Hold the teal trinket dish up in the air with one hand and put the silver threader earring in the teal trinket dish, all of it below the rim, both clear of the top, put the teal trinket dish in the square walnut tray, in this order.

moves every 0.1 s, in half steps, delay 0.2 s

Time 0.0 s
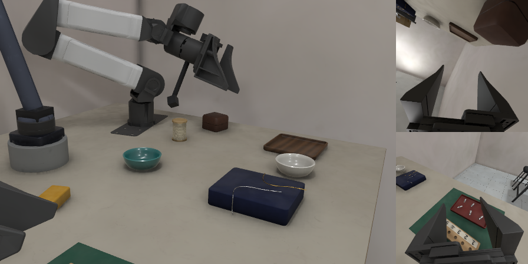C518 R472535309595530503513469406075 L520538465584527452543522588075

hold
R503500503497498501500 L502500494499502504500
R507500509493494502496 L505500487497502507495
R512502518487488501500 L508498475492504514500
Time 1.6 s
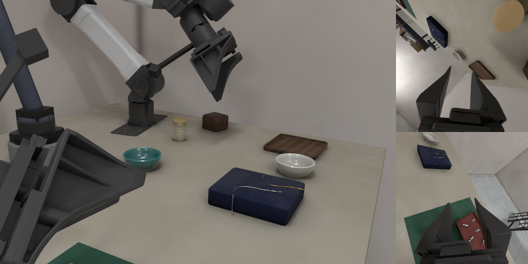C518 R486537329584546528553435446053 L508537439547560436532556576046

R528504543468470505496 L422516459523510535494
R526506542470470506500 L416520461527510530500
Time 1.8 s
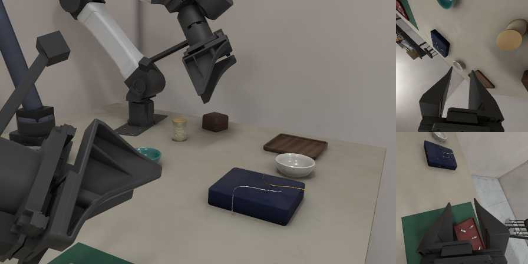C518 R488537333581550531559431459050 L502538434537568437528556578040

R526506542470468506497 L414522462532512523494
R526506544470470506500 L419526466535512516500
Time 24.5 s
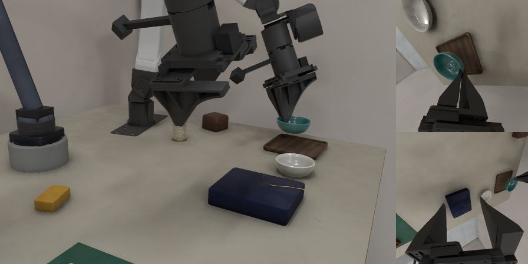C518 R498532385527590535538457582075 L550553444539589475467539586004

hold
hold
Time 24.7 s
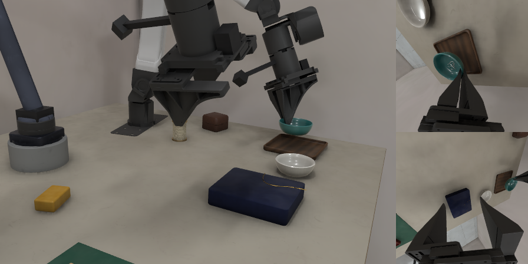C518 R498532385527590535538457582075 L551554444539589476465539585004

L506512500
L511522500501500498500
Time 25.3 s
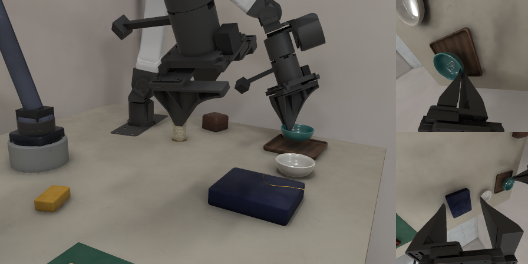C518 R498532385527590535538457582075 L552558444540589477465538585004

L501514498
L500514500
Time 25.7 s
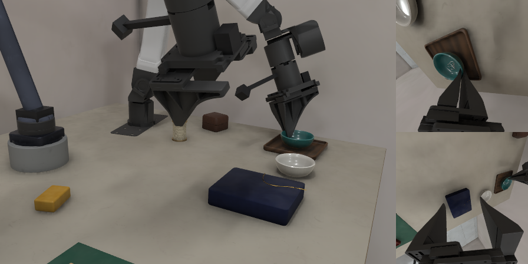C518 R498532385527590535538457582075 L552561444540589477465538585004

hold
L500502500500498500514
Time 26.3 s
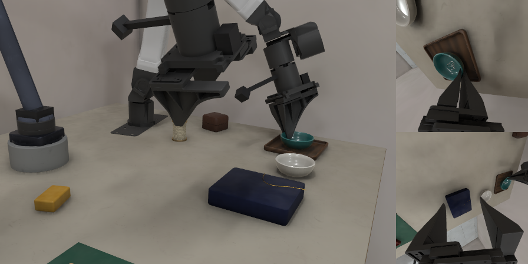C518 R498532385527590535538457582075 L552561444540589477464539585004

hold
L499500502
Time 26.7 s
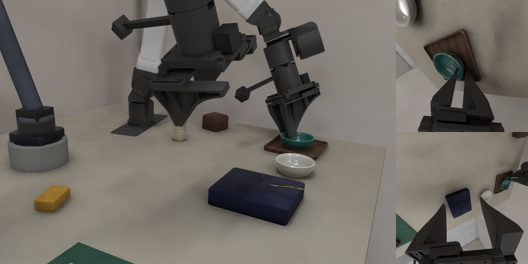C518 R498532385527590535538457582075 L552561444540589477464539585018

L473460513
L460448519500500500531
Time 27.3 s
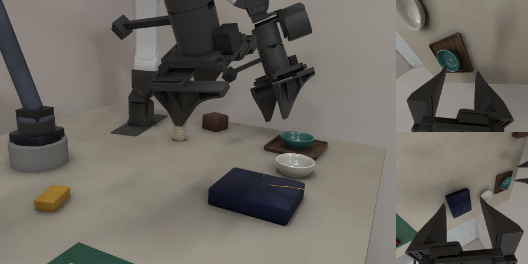C518 R498532385527590535538457582075 L544550448540589477464538585073

L480482507
hold
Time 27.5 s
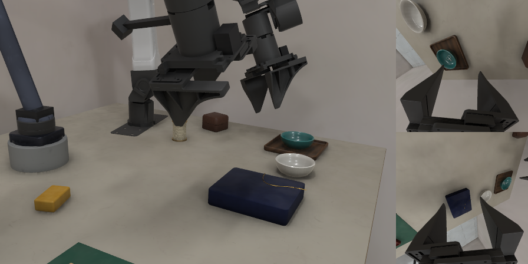C518 R498532385527590535538457582075 L539546450540589477464538585075

L497498501
hold
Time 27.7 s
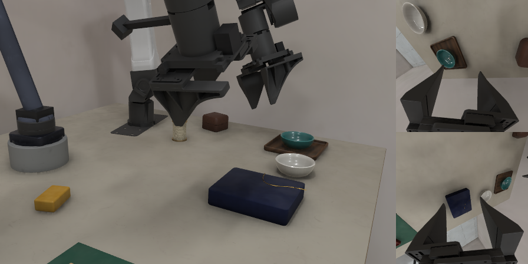C518 R498532385527590535538457582075 L538545451540589477464538585075

hold
hold
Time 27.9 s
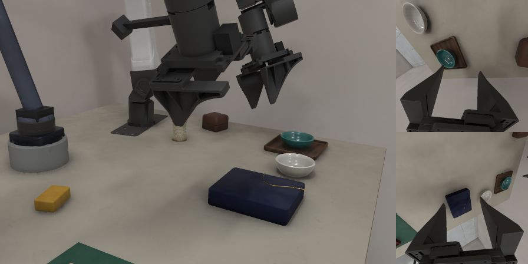C518 R498532385527590535538457582075 L538545451540589477464538585075

hold
hold
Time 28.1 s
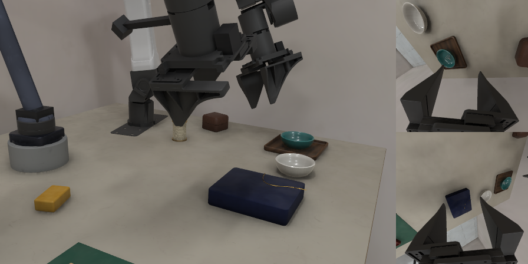C518 R498532385527590535538457582075 L538545451540589477464538585075

hold
hold
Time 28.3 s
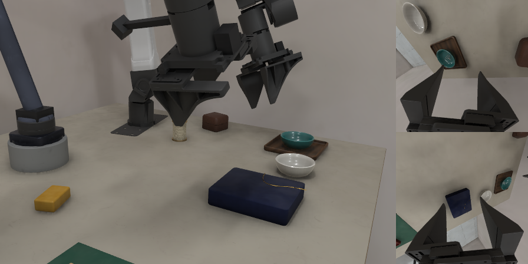C518 R498532385527590535538457582075 L538545451540589477464538585075

hold
hold
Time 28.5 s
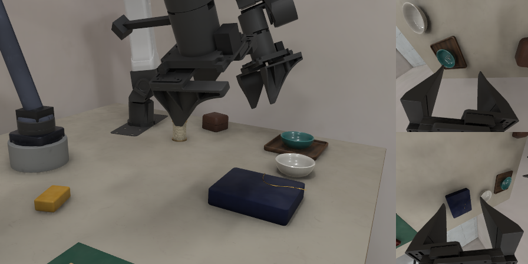C518 R498532385527590535538457582075 L538545451540589477464538585075

hold
hold
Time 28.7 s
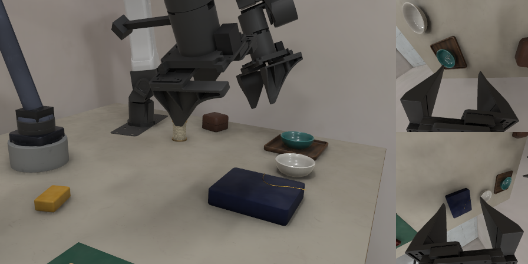C518 R498532385527590535538457582075 L538545451540589477464538585075

hold
hold
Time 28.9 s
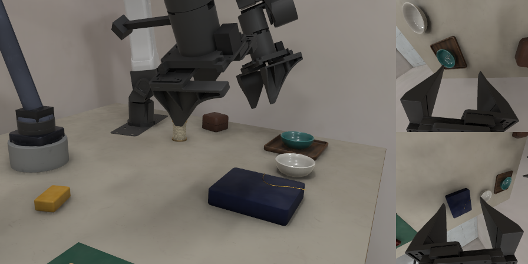C518 R498532385527590535538457582075 L538545451540589477464538585075

hold
hold
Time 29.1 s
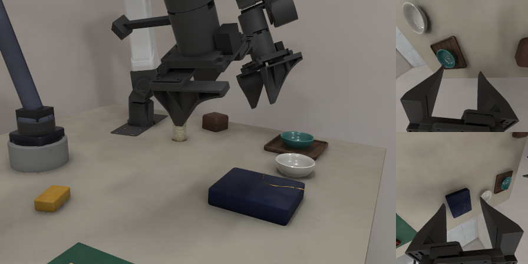C518 R498532385527590535538457582075 L538545451540589477464538585075

hold
hold
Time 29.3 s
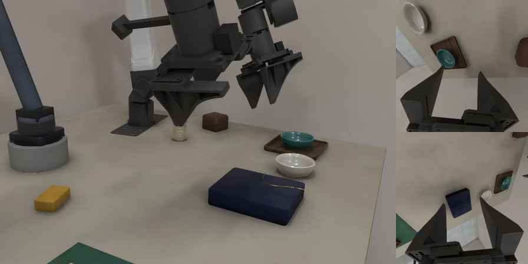C518 R498532385527590535538457582075 L538545451540589477464538585075

hold
hold
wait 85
done
